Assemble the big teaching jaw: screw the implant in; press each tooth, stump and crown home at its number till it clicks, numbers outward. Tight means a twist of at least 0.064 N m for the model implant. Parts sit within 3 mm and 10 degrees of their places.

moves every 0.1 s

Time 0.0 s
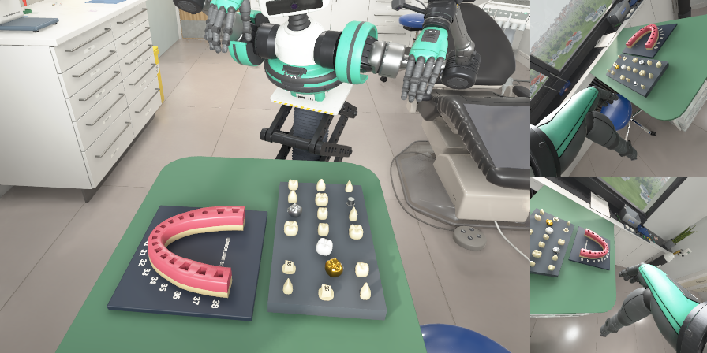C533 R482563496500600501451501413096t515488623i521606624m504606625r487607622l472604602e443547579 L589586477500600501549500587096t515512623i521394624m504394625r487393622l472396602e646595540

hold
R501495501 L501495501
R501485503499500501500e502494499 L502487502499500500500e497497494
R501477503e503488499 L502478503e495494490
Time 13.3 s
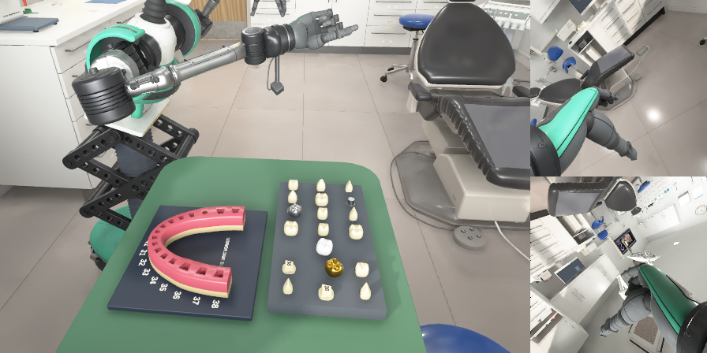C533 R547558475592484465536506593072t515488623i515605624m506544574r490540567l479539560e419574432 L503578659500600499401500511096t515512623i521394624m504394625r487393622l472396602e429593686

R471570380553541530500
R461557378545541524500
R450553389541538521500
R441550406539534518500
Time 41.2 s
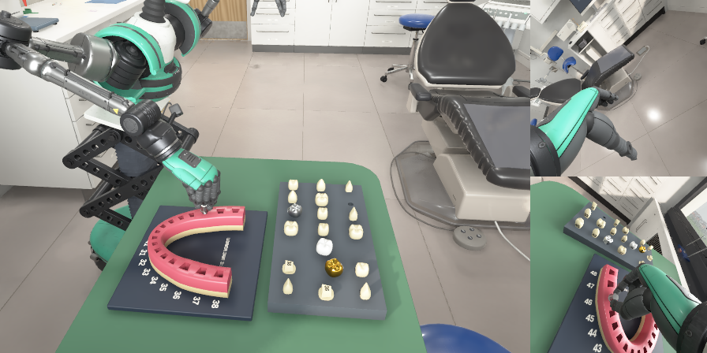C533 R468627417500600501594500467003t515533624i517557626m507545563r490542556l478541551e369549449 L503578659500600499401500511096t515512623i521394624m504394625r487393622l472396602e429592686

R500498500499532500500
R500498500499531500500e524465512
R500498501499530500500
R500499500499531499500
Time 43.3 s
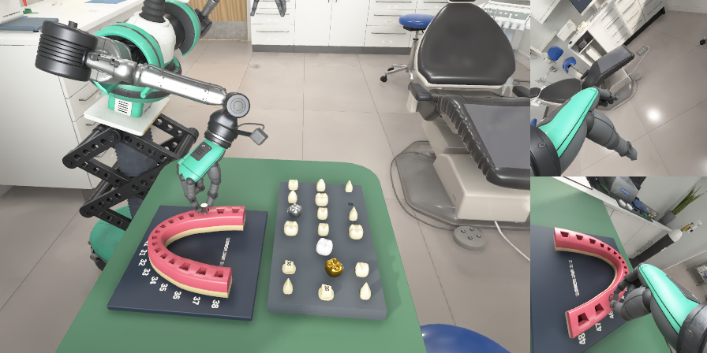C533 R467628418500600500422500437006t515531624i517559626m507545563r490542556l478541551e407552437 L503578659500600499401500511096t515512623i521394624m504394625r487393622l472396602e429592686

R500500500t501498500i500502500
Rt501496500i500503500
Rt500497500i499506500m500498504r500500503l500500503
Rt500499500m500499504r500499504l500499503
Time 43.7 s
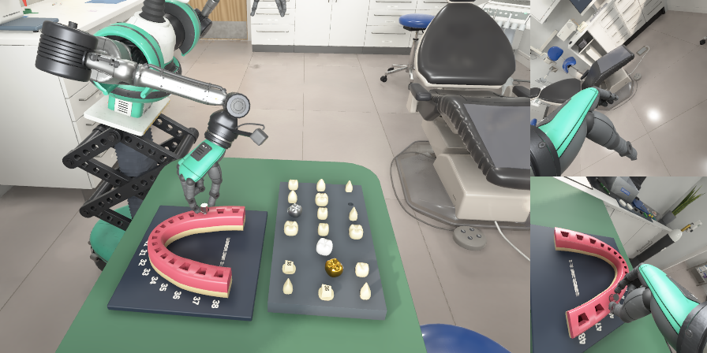C533 R467628418500600500422500437011t516528624i516563626m507545564r490542557l478541552e407552437 L503578659500600499401500511096t515512623i521394624m504394625r487393622l472396602e429592686

Ri499503500m500499507r500500505l501498506
Rm500500504r500499505
R500500500500485500500r500500503l500500503
R500500500500464500500m499500502r500500502l500500502
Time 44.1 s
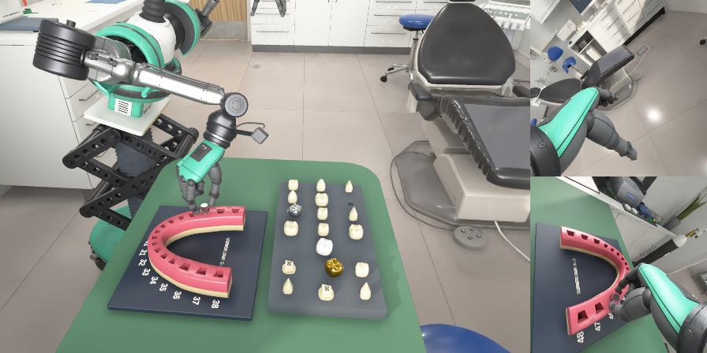C533 R467629418500600500431500427011t516528624i516566626m507544570r490541563l479540558e406551437 L503578659500600499401500511096t515512623i521394624m504394625r487393622l472396602e429592686

R499499500500450500500r500500502e470472516
R499499500500446500500m500500502
R499499499500445500500m500500502r500499501l500500501
R500499499500445500500m500500502r500499501
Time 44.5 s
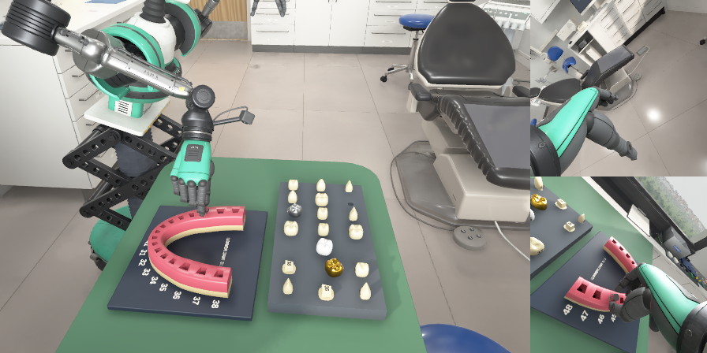C533 R467628417500600500501500400011t516528624i516566626m506543572r490541565l478539559e392541444 L503578659500600499401500511096t515512623i521394624m504394625r487393622l472396602e429592686

R500499500500445500500m500500502e464481524
R500498500501445500500
R501497500501452499500m500500501
R501498500500462499500
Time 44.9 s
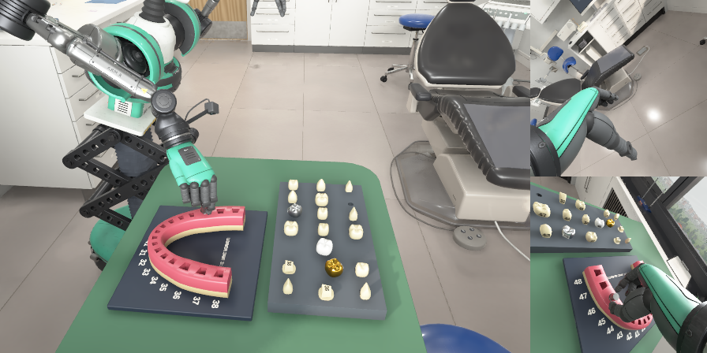C533 R467628418499600500566501425011t516528624i516566626m506543574r490540566l478539560e380535452 L503578659500600499401500511096t515512623i521394624m504394625r487393622l472396602e429592686

R501499499500468499500
R500499499500470500500e489507500
R500498498500471500500
R500499500501470500500
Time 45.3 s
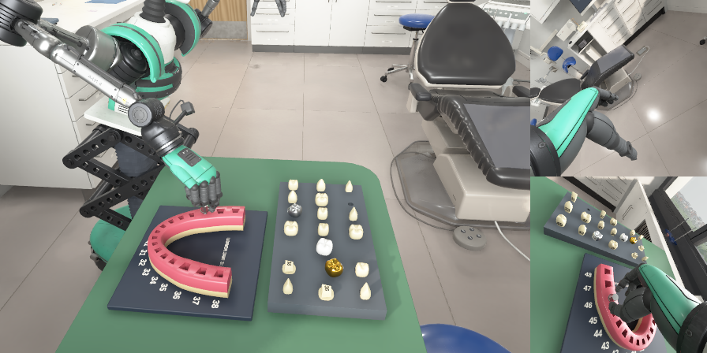C533 R467627417500600500591500458011t516528624i516566626m506543574r490540566l478539560e375538453 L503578659500600499401500511096t515512623i521394624m504394625r487393622l472396602e429592686

R500500500501470500500
R501500501501467500500
R501501502500460500500
R501501502500453499500
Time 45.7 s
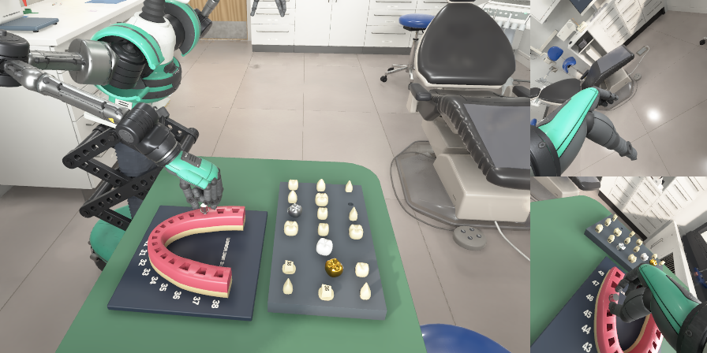C533 R468627418500600500600500508011t516528624i516566626m506543574r490540566l478539560e368557446 L503578659500600499401500511096t515512623i521394624m504394625r487393622l472396602e429592686

R500501501500449499500
R500501501500446500500
R499501501500445500500
R499501500500444500500
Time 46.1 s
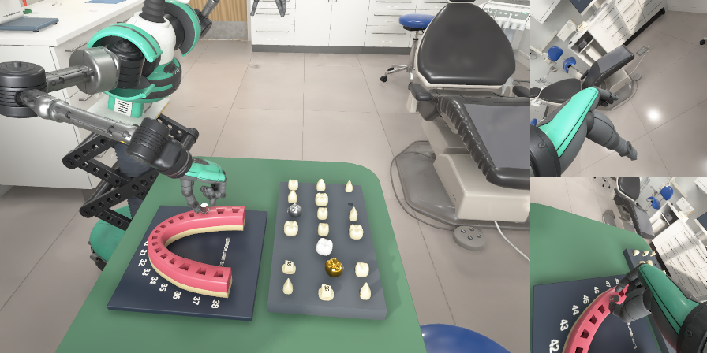C533 R468628418501600500568499574011t516528624i516566626m506543574r490540566l478539560e378570437 L503578659500600499401500511096t515512623i521394624m504394625r487393622l472396602e429592686

R499500499500445501500
R500500499499445501500
R499500500499445501500
R499500500499448501500
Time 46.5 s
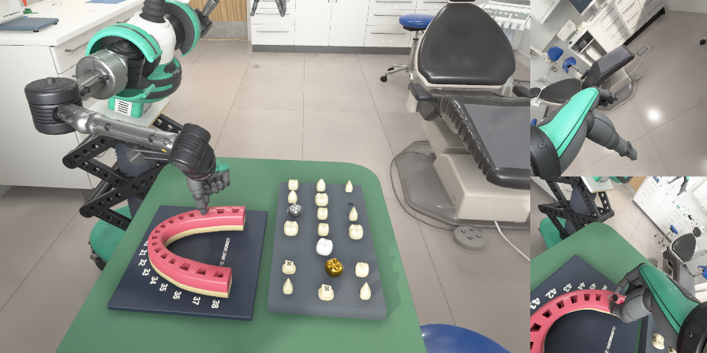C533 R468628419502600501497499600011t516528624i516566626m506543574r490540566l478539560e397577432 L503578659500600499401500511096t515512623i521394624m504394625r487393622l472396602e429592686

R499500499499466502500
hold
hold
Rt500502501i500496500
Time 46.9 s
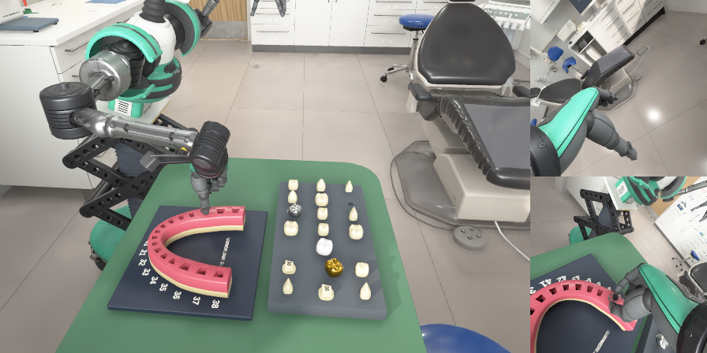C533 R467628418500600500477500597011t516528624i516566626m506543574r490540566l478539560e403579431 L503578659500600499401500511096t515512623i521394624m504394625r487393622l472396602e429592686

Rt499504501i500494500
Rt499505500i500494500
Rt500506500i501494500
Rt500502500i501494500
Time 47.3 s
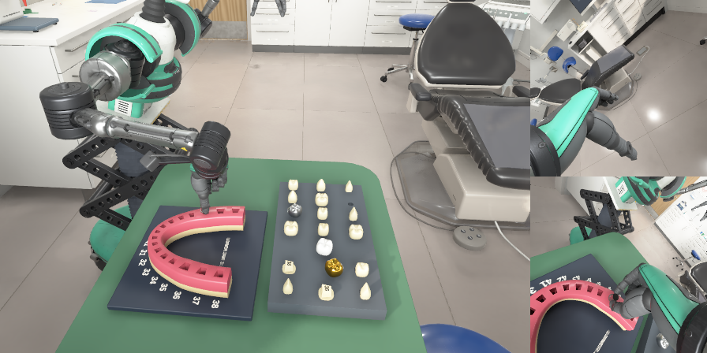C533 R468628418500600500477500597004t515532625i516559626m506543574r490540566l478539560e403579431 L503578659500600499401500511096t515512623i521394624m504394625r487393622l472396602e429592686

Rt500502499i500497499
Rt501509497i501492497m500500499r500500499l501500499
Rt501516495i502486495m500500497r500500497l501500497
R500500500500503500500t502519493i503483493
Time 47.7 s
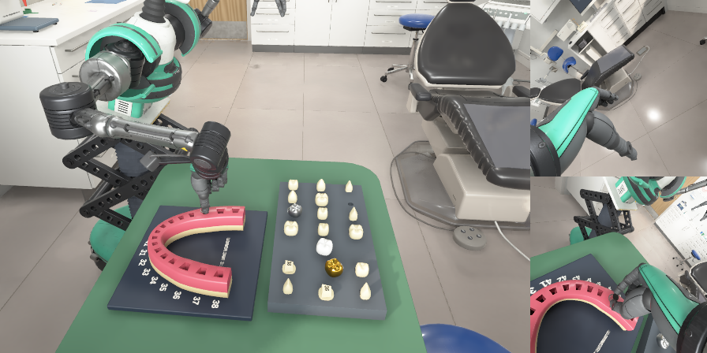C533 R468628418500600500477500597003t515533625i516558626m506544573r490540564l479539558e403579431 L503578659500600499401500511096t515512623i521394624m504394625r487393622l472396602e429592686

R500500500500521500500m500500497r500500497l501500497
R500500500500541500500t502519494i503482493m500500497r500500497
R499500500500553499500t502519494i503483493m500500497l500500498
R499500500500555499500m500500497r500500497l500500498e452485510
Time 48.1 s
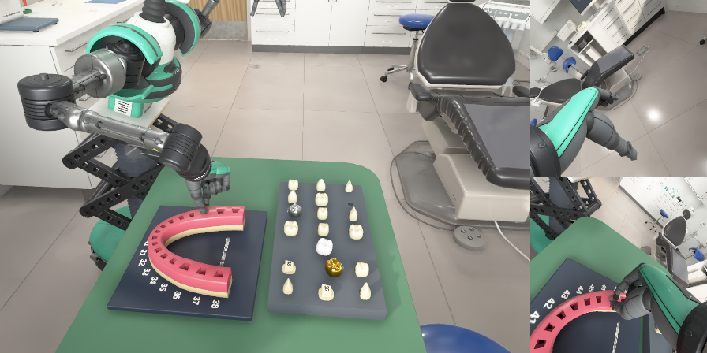C533 R468628418500600500523500597002t514533624i516557625m506544569r490540561l479540555e393575432 L503578659500600499401500511096t515512623i521394624m504394625r487393622l472396602e429592686

R500500500500556500500
R500500500500556500500m500500497r500501497l500501498
R500500500500556499500
R500499500500555499500t505519494m500500497l500501498
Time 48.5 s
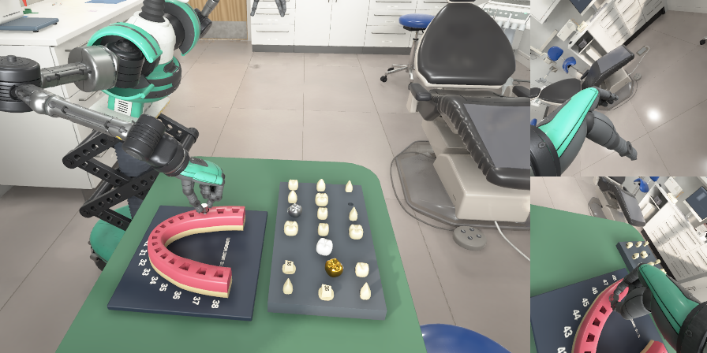C533 R468628418499600500585501553002t513533624i516557625m507544566r490541558l479540553e375568439 L503578659500600499401500511096t515512623i521394624m504394625r487393622l472396602e429592686

R499499499500553499500t506519494r499501499
R499499499499550500500
R499498499499544500500m500501498r500501499l500501499
R499498500499536499500
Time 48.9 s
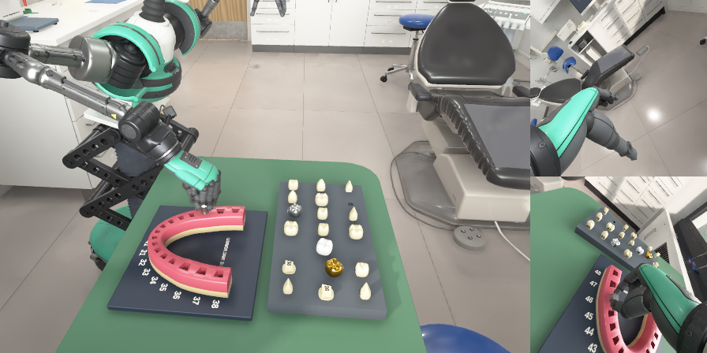C533 R468628417499600501598501480002t514534624i516557625m507545563r490542556l478541551e369553447 L503578659500600499401500511096t515512623i521394624m504394625r487393622l472396602e429592686

R500498499499532499500
R500498500499530500500
R500499501499529500500e527461515
R500499501499528499500
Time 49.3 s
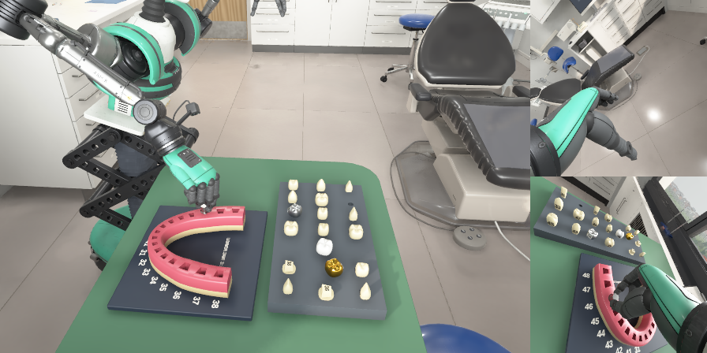C533 R467628418499600500582501442002t515534624i516557625m507545562r490542556l478542551e378535453 L503578659500600499401500511096t515512623i521394624m504394625r487393622l472396602e429592686

R500499500500529499500
R499499500500531499500
R499500500499540500500
R499500500499549500500e524508484
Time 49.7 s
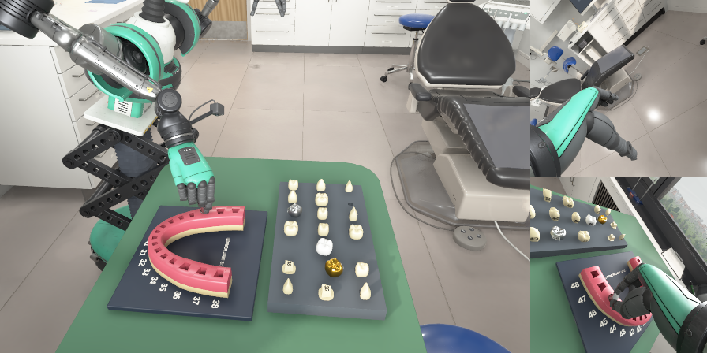C533 R467628418500600500544500410002t515533625i516557625m507545562r490542556l478542551e382534452 L503578659500600499401500511096t515512623i521394624m504394625r487393622l472396602e429592686

R500501500499555500500
R500501500500556500500
R499501500500556500500e538521477
R500501500500555500500
